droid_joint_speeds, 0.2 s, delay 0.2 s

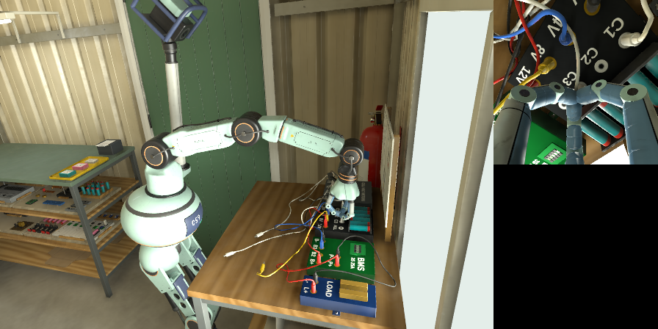R joints -1 64 39 3 78 -10, 652 20 60, -13 5 -99, 98 17 -12, 0, tips 0 -4 132, 8 4 131, -8 2 131. Torso joints 299. Base. Camera 714 -1020 711, -33 86 -39, 94 32 -9

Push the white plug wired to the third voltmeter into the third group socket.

[0.00, -0.01, 0.03, 0.00, -0.01, 0.00, 1.00, 0.000, 0.000, 0.000, 0.000, 0.000, 0.000, 0.000, 0.000, 0.000, 0.000, 0.000, 0.000, 0.00]
